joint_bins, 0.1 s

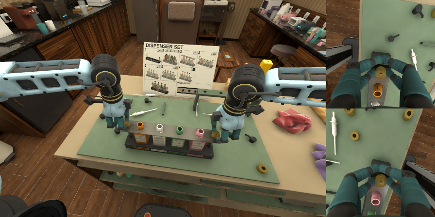R joints 125 45 -120 122 -74 78 56, 392 -165 151, 2 -9 -100, -97 -23 0, 0, tips 19 -9 127, 19 2 125, -19 19 130, -19 -18 130. L joints 113 57 -107 124 -80 90 71, 387 208 152, -1 8 -100, 99 12 0, 0, tips 19 8 127, 19 -4 126, -19 -18 131, -19 18 131. Torso joints 697. Base. Camera 133 11 545, 66 9 -75, 13 -99 0

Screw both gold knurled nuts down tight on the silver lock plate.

132 126 124 128 134 125 165 0 128 128 128 128 128 128 128 128 128 128 128 128 129 127 127 128 127 127 99 0 128 128 128 128 128 128 128 127 129 128 129 128 128 128 128 128
